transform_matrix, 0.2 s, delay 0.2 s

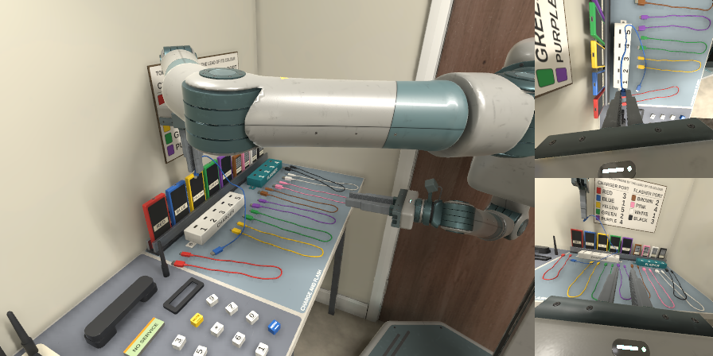R 372 133 114, 96 28 -10, 28 -96 1, 26. L 655 461 234, 2 -3 -100, -85 -52 0, 11. Base. Camera 7 814 569, 64 -61 -46, -69 -72 -1
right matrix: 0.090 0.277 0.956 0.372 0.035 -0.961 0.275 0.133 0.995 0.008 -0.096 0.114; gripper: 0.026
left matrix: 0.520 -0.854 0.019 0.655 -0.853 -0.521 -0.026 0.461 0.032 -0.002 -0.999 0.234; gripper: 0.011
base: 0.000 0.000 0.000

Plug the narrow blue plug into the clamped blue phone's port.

right matrix: 0.091 0.277 0.957 0.372 0.034 -0.961 0.275 0.133 0.995 0.008 -0.097 0.113
left matrix: 0.837 -0.459 0.297 0.678 -0.433 -0.888 -0.152 0.470 0.333 -0.002 -0.943 0.229; gripper: 0.000
